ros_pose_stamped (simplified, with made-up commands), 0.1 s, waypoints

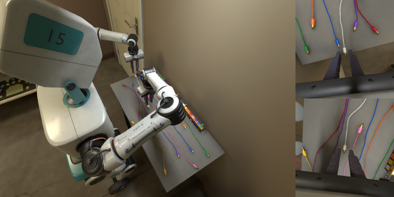R 413 30 887, 0 -1 -100, 100 5 0, 24. L 468 325 886, -1 0 -100, -99 15 1, 24. Base. Camera 140 -423 1693, 29 49 -82, 86 -51 0
right_pose: {position: {x: 0.4135, y: 0.0295, z: 0.8870}, orientation: {x: 0.688, y: 0.726, z: -0.004, w: 0.002}}
right_gripper: {position: 0.0242}
left_pose: {position: {x: 0.4684, y: 0.3248, z: 0.8858}, orientation: {x: 0.653, y: -0.757, z: -0.001, w: 0.003}}
left_gripper: {position: 0.0240}
base: {forward: 0.0000, left: 0.0000, turn_left: 0.000}

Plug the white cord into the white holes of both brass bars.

right_pose: {position: {x: 0.4142, y: 0.0312, z: 0.8792}, orientation: {x: 0.699, y: 0.715, z: 0.000, w: 0.001}}
left_pose: {position: {x: 0.4699, y: 0.3245, z: 0.8792}, orientation: {x: 0.659, y: -0.753, z: 0.002, w: 0.001}}
base: {forward: -0.0001, left: 0.0000, turn_left: 0.000}
